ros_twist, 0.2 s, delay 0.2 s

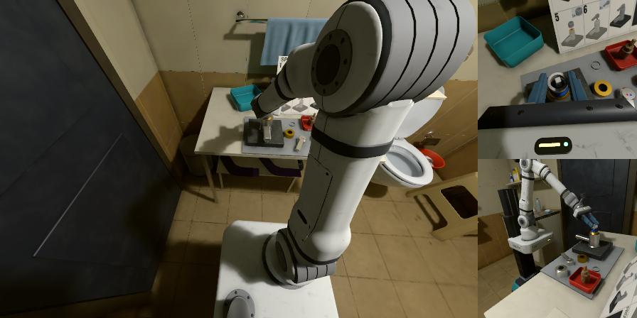R 628 59 176, 79 -20 -58, -25 -97 -1, 33. Base. Camera -3 155 622, 59 4 -80, 7 -100 0

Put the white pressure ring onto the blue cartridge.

twist: {linear: {x: 0.000, y: 0.000, z: 0.000}, angular: {x: 0.00, y: 0.00, z: 0.00}}
gripper: {position: 0.000}
cmd_vel: {linear: {x: 0.000, y: 0.000}, angular: {z: 0.00}}
